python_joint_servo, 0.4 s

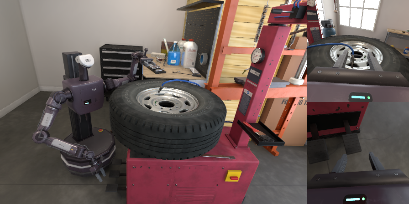R joints 15 41 -61 91 -5 -39 -144, 482 -150 267, 56 13 -82, 54 -81 24, 60. L joints 125 98 -55 108 -70 24 -79, 410 415 1069, 92 -38 -10, -38 -93 2, 54. Torso joints 333. Camera 1366 -640 1398, -59 69 -43, 74 67 6
right.servo_j([0.270, 0.709, -1.063, 1.580, -0.080, -0.688, -2.512])
right.gripper.move(0.060)
left.servo_j([2.179, 1.718, -0.956, 1.876, -1.226, 0.416, -1.372])
left.gripper.move(0.054)
torso.move(0.333)

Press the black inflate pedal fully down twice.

right.servo_j([0.232, 0.802, -1.048, 1.702, -0.090, -0.714, -2.481])
left.servo_j([2.178, 1.719, -0.957, 1.876, -1.226, 0.415, -1.373])
